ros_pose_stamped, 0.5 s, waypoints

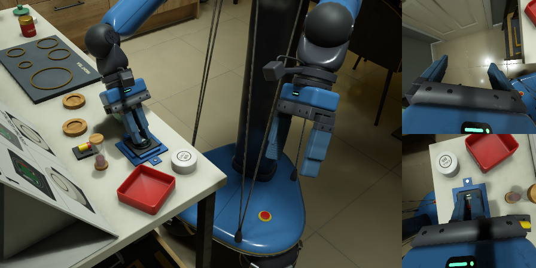R 476 -62 39, 18 54 -82, 95 -32 0, 15. L 503 287 174, 57 10 -82, -52 -73 -45, 94. Camera 991 401 632, -65 -39 -65, -53 85 3
right_pose: {position: {x: 0.4760, y: -0.0621, z: 0.0385}, orientation: {x: -0.775, y: -0.557, z: -0.241, w: 0.175}}
right_gripper: {position: 0.0146}
left_pose: {position: {x: 0.5033, y: 0.2868, z: 0.1738}, orientation: {x: -0.892, y: 0.336, z: -0.261, w: 0.152}}
left_gripper: {position: 0.0940}

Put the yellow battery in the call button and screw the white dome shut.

right_pose: {position: {x: 0.5207, y: -0.0196, z: 0.0656}, orientation: {x: -0.775, y: -0.557, z: -0.241, w: 0.174}}
right_gripper: {position: 0.0004}
left_pose: {position: {x: 0.5033, y: 0.2864, z: 0.1735}, orientation: {x: -0.892, y: 0.336, z: -0.261, w: 0.152}}
